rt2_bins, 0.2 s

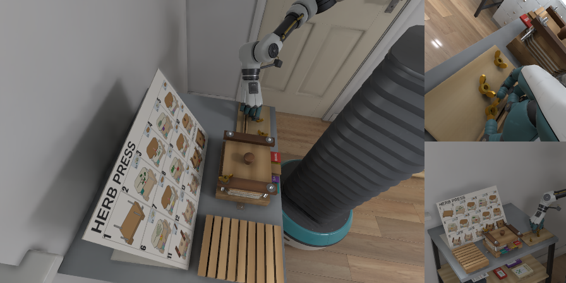R 297 -406 19, 0 0 -100, 61 79 0, 21, tips 17 22 107, 17 71 108, 6 44 69, -9 40 61, -21 40 55. Base. Camera 841 -141 608, -46 -37 -80, -70 71 8

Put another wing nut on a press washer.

0 128 128 128 128 128 128 240 128 128 128 128 128 128 128 128 126 128 128 127 128 128 127 128 128 128
